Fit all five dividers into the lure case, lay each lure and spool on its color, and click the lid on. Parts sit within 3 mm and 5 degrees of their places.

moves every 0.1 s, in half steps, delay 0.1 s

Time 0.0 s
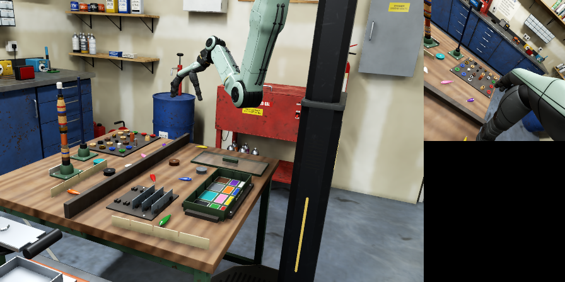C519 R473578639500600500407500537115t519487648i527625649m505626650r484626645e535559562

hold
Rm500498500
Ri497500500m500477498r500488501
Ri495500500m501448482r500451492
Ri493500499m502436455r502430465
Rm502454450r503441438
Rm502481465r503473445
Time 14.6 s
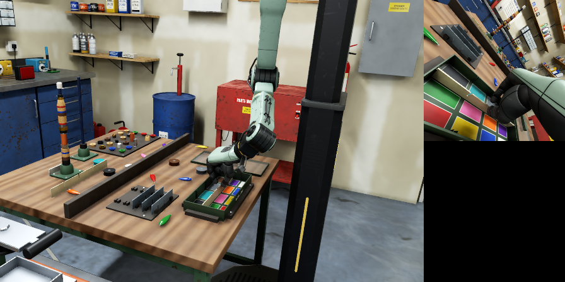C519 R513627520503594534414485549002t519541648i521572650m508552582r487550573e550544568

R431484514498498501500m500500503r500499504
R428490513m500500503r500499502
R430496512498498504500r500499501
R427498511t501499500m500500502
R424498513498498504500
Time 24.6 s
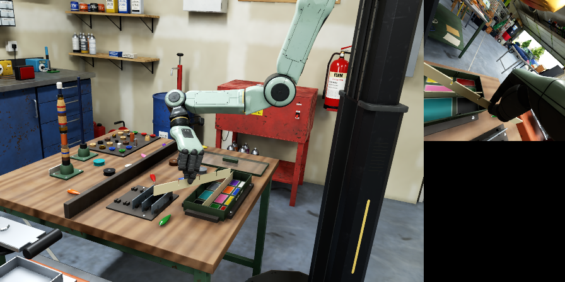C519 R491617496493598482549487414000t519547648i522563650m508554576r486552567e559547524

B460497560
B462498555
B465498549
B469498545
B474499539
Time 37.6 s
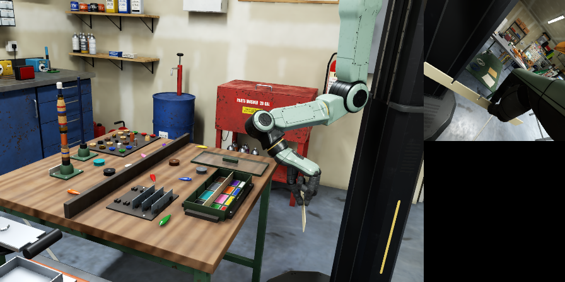C519 R573620478510598483592485464000t520547648i522563650m508554576r486552567e614549528

B500500431
B500500430
B500500430
B500500430
Rt501512496i502487495 B499500431
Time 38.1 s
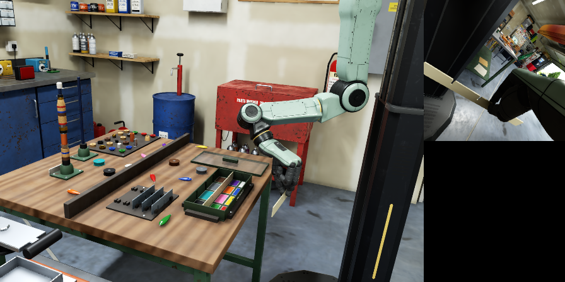C519 R563620492505598481579485441000t520547648i522563650m508554576r486552567e615549530

B499500431
B500500432
B500500434
B500500436
B500500438
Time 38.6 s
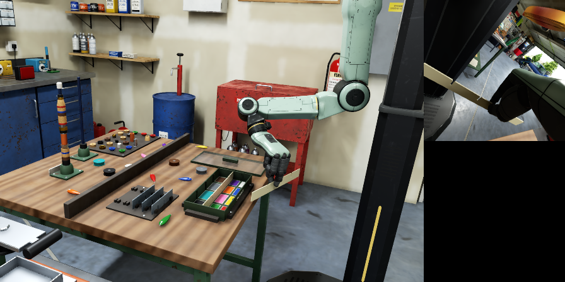C519 R557620509500598481562485423000t519547648i522562650m508554576r486552567e617549532

B500500441
B500500444
B500500447
B500500451
B500500455
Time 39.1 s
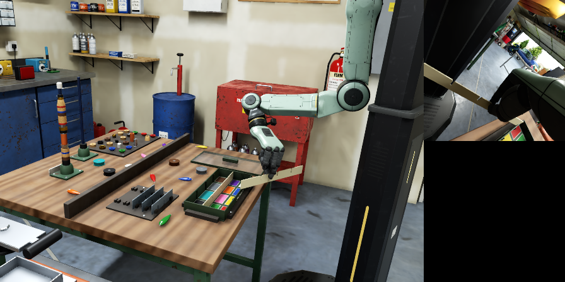C519 R556620524496598481543485411000t519547648i522562650m508554576r486552567e619549534

B500500459
B500500464
B500500468
B500500473
R499500498 B500500478
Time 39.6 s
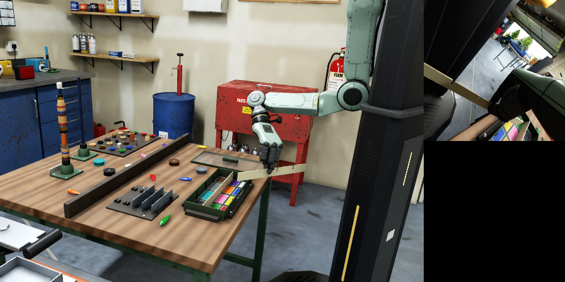C519 R557620534493598482529485406000t519547648i522562650m508554576r486552567e621549534

B500500483
B500500488
B500500493
hold
hold
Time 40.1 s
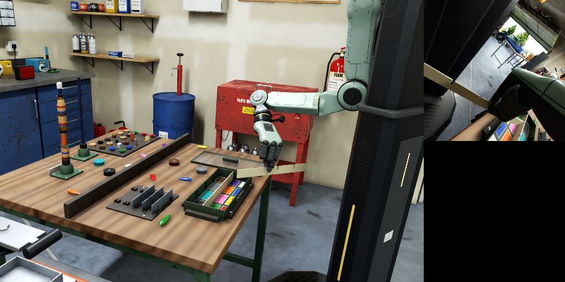C519 R557620538492598482523485404000t519547648i522562650m508554576r486552567e622549534

hold
R485500483500492500500
R468500466500484500500
R452502452502478499500
R442504442503472501500
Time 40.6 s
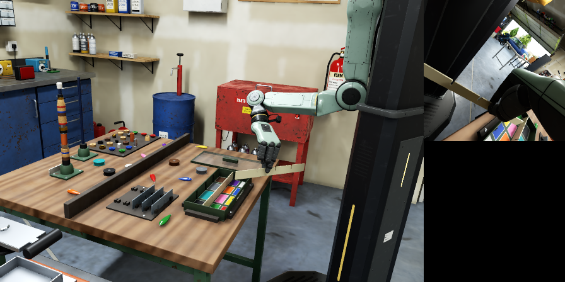C519 R554620535493598482529485405000t519547648i522562650m508554576r486552567e620549536

R432502434501466502500
R425500431500462500500
R423500434500460500500
R422502440498458501500
R426500451497456499500
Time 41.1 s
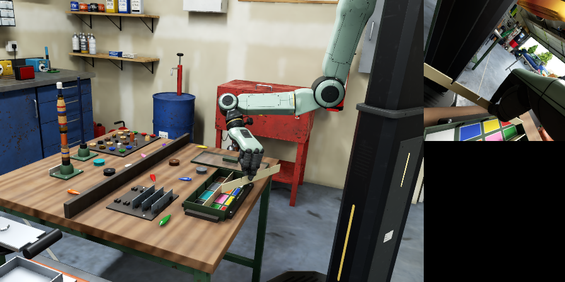C519 R534621516500599484561487422000t519547648i522562650m508554576r486552567e591547541

R433498475497454499500
R446498495496456500500
R464506503497470499500
R482512501499484498500
R494508501500494500500
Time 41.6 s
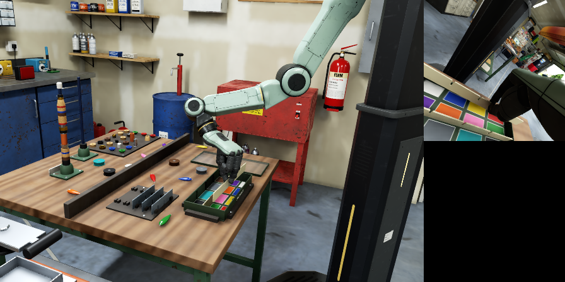C519 R520621511507598482584485448000t519547648i522562650m508554576r486552567e568539538

hold
hold
R501498502
Re507510500
Re508518502
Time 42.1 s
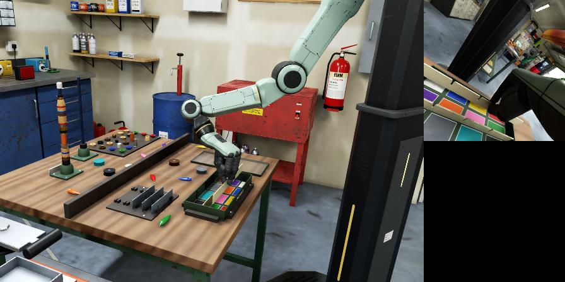C519 R519622511507598482585485450000t519547648i522562650m508554576r486552567e565538537

hold
R500500500e504510500
hold
Rt503512496
hold
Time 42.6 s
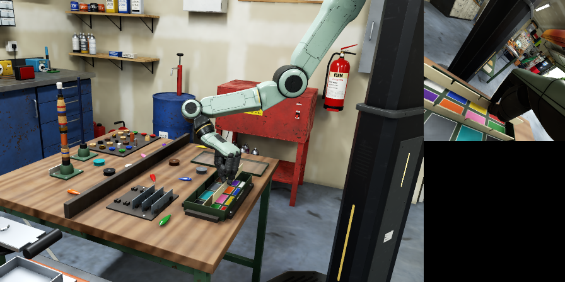C519 R519623512507598482585485450000t519547648i522562650m508554576r486552567e567541537

hold
R500504500501500495500
R502508499504500491500
R502510499503498493500
R500510500501498497500
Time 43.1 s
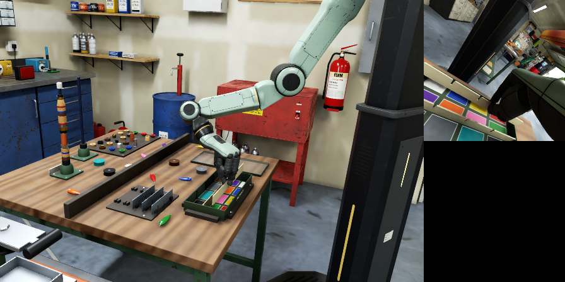C519 R519623511511598484585482450000t520547648i522562650m508554576r486552567e564540537

R501508497
R499504494
R498504497
R498506501498500501500
R501508502497500502500
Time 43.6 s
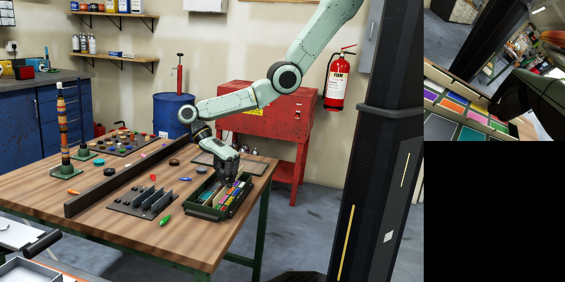C519 R519625511512598484585481450000t520547648i522562650m508554576r486552567e561538536

R501510502
R501512502498500501500
R501516502
R501520502
R498520501
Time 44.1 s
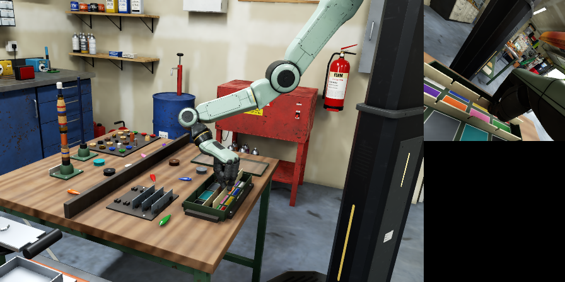C519 R520629511511598482585481451000t520547648i522562650m508554576r486552567e560537537

R500516500
R501514502
R501510502
R498506501500502500500
hold
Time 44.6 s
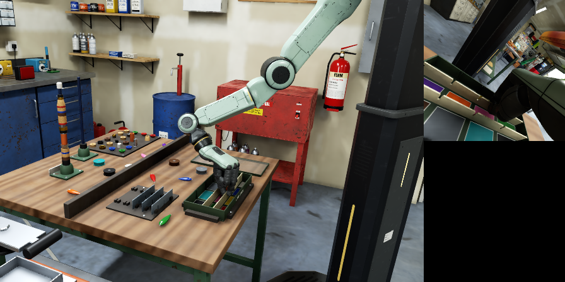C519 R519633511511598482585481451000t520547648i522562650m508554576r486552567e555535537

hold
hold
hold
R502500499t501506499i501493498
R502498499t500501500i500499500
Rt500499500i500501500
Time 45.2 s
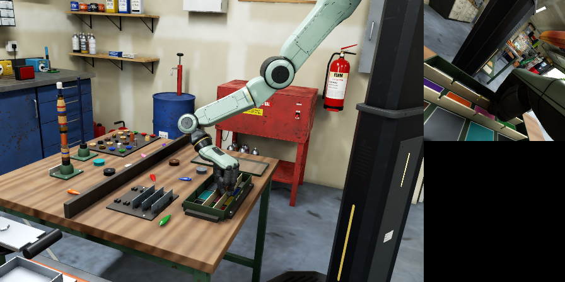C519 R519633511511598482585481450000t520546648i522563650m508554576r486552567e555535537

R500498500
R500496500t500499499i500501499
R500496500
R500494500t500495500i499505500m500500501r500500501
R500488500t501493501i499509500m500501504r500498505
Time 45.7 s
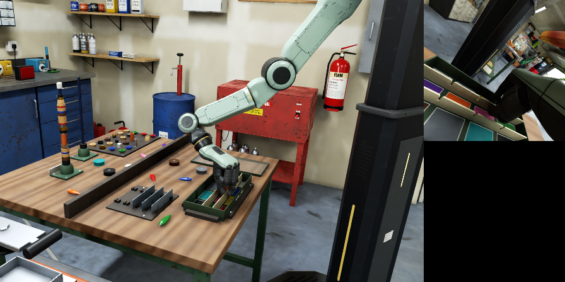C519 R519633511511598482585481450000t519544648i522565650m508554576r486552567e556535537

R500470500t500495501i499507500m500500506r500498506
R497454499500504500500t500499500m500498509r500499506
R486460497502524499500t500501500m500498507r500499506
R474476495503544498500m500500503r500499506
R465490496503556498500m500500503r500498505
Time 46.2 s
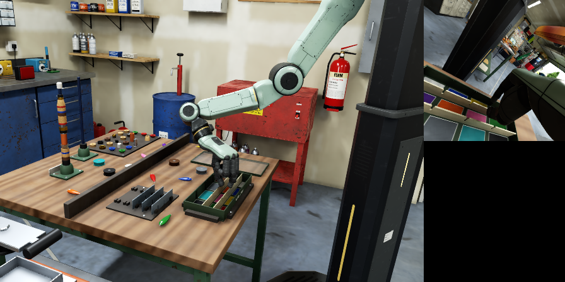C519 R517624511509598482578482440004t520539648i521572650m508552586r487550576e563539538

R460496496503562498500
R461496493503564498500
R460496491503564498500m500500502
R460498491503564498500
R458498493502566496500
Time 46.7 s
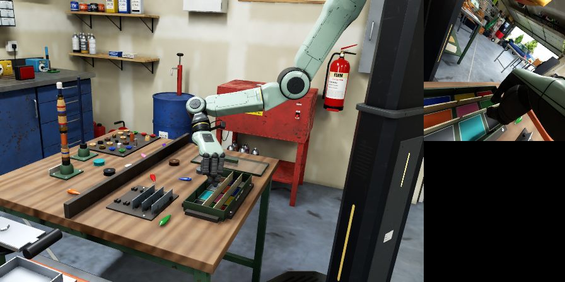C519 R506623509502599483531484406004t520540648i521572650m508552589r487548580e571543542

R459498494502566496500
R459498494502566496500
R458498493502566496500
R460498491501564497500t500501500
R460498491501564497500t500505499i500496499m500500498r500501499
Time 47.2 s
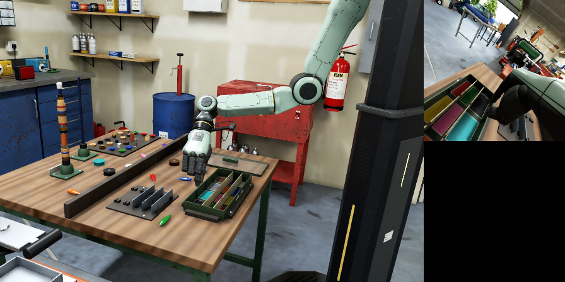C519 R493622507497599486465486408003t520540648i521572650m508552590r487548580e584548541

R458498493501566497500t500501500i500499500m499500500r500501500
R458496493499564498500t500499501i500501501
R463498492498560497500t500497501m500500501r500500501
R465498493499554498500
R468498494499548498500
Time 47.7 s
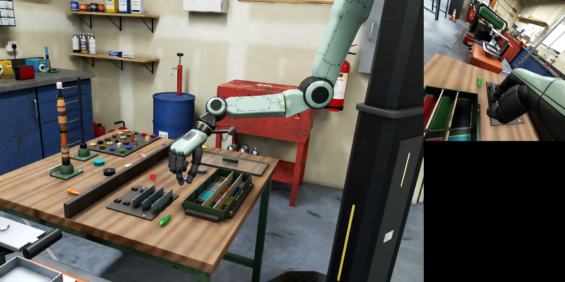C519 R483621505495599488422488438003t520540649i521573651m508552590r487549580e590550539

R471498494499546498500
R471498494499544498500
R473498493499542498500
R474498495499540498500
R474498495497540499500
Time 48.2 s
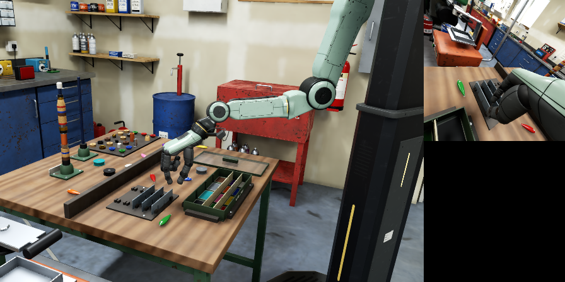C519 R475621504493599488403490476004t520540649i521573651m508552590r487549580e591550537

R475500494497540499500
R475498494497540499500
R474496495497540499500
R474498495497542499500
R472498496497544499500
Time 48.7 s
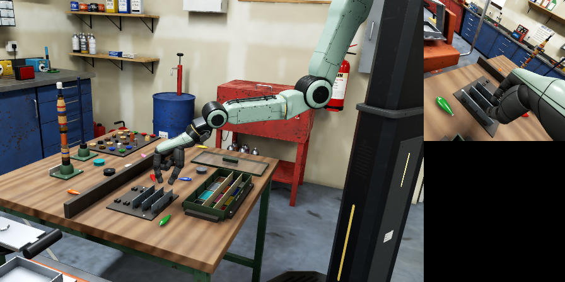C519 R468620503490599489401491514004t520540649i521573651m508552590r487549580e586548533

R471500494497546499500
R468500494497548499500
R475512494497538499500
R486528497498520501500
R497526502500508500500
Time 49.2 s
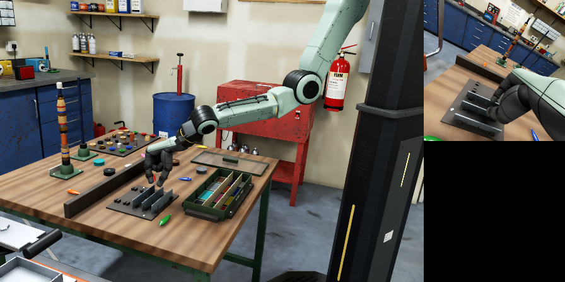C519 R461622501486599490414493550004t520540649i521573651m508552590r487549580e574544526

R501510502
R502500499
hold
hold
R500512500
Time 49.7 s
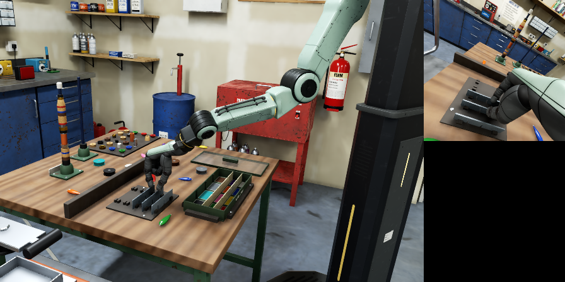C519 R461625502486599491415493552004t520540649i521573651m508552590r487549580e572542524

R498528501
R499536503
R499534503
R501522502
hold
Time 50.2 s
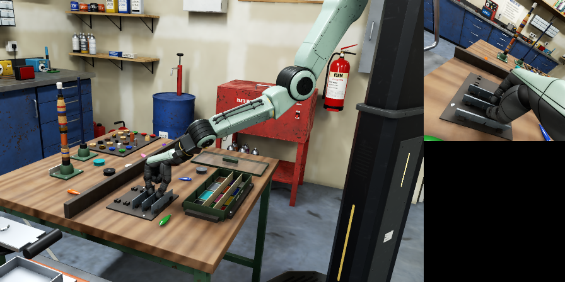C519 R460632502486599491415493552004t520540649i521573651m508552590r487549580e569541523

hold
R500500500t500502500i500498500
Rt500506500i501495500
Rt500506500i501494500
R499498498t500506500i501493500
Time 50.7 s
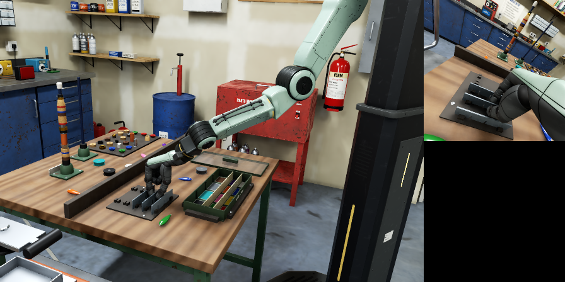C519 R460633502486599491415493552000t520543649i522570651m508552590r487549580e568540523

Rt500505500i501494500
Rt500502499i500496499
Rt500505498i500494498m500500499r500500499
Rt501510496i501491496m500500496r500500496
Rt501515495i501492497
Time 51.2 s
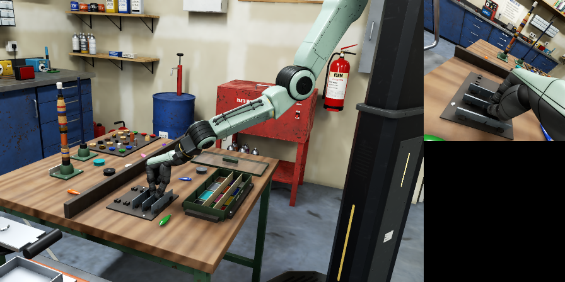C519 R460633502486599491415493552000t519545649i523561650m508552588r487549578e568540523

Ri501493497m500500496r500500496
R500484500t501513496i501494497m500500496r500500497
R502462499i501494497m500500496r500500497
R516444500500512500500t502513496m500500496r500500497
R533434501500528500500m500500496r500501497
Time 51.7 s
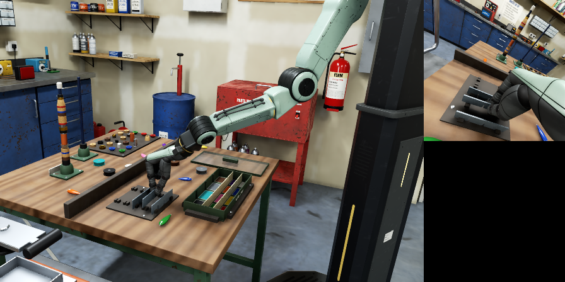C519 R461627502486599491415493553000t519545649i523561650m508552582r487549573e570542524

R552450501500544500500
R564480501500556500500m500500497r500501497
R569500503502560499500
R569504503501562497500m500501498r500501497
R569504503501564497500
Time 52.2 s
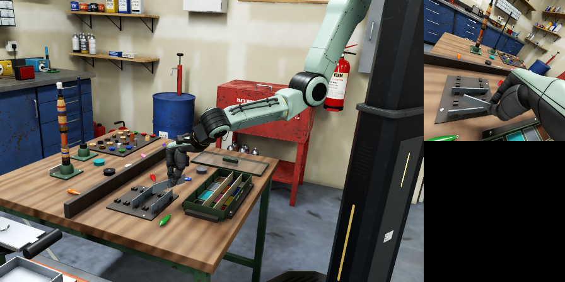C519 R476619502483598498448493585000t519545649i523561650m508553577r487550569e578544521

R569502503501564497500
R571502502501562497500
R571504502501562497500
R571502502502562499500
R569502503501562497500
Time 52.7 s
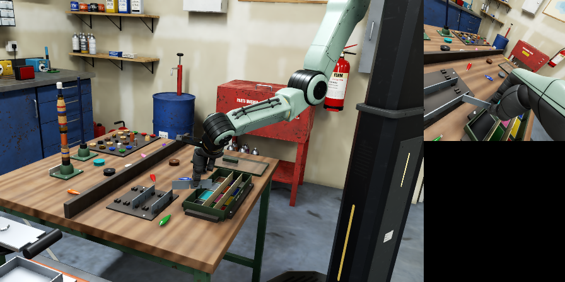C519 R495620503484598507504494600000t519545649i523561650m508553577r487551567e576542515

R565502503501558497500
R558502503501554497500
R546508503501542497500
R530516503501528497500
R517514501499516498500
